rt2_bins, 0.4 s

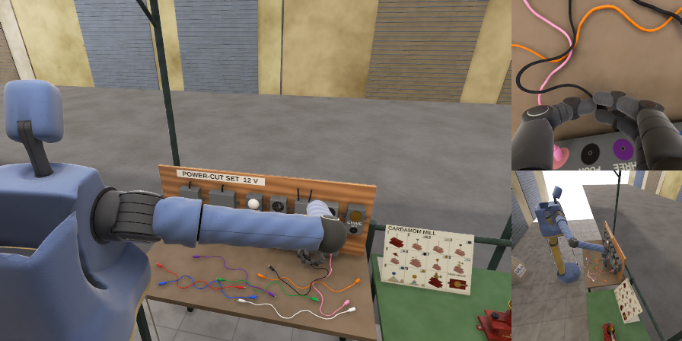R 635 -774 44, 9 -4 -99, 39 92 0, 0, tips 0 -12 160, 15 3 160, -15 8 159. Base. Camera -593 -644 1197, 88 11 -46, 11 -99 -1

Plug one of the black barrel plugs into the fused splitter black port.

0 114 146 116 125 122 103 255 128 128 128 128 128 128 128 128 128 128 128 128
